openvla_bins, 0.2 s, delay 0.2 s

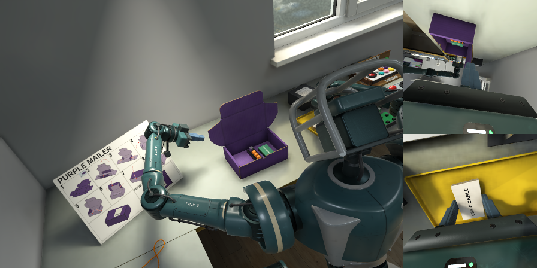R 572 -50 1318, 19 77 61, 47 47 -75, 54. L -1 17 1161, 85 12 51, -38 -53 76, 0. Base. Camera 1698, -19 -77 -61

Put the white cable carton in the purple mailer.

103 116 105 122 105 110 120 128 128 128 128 128 128 0 128 128 128
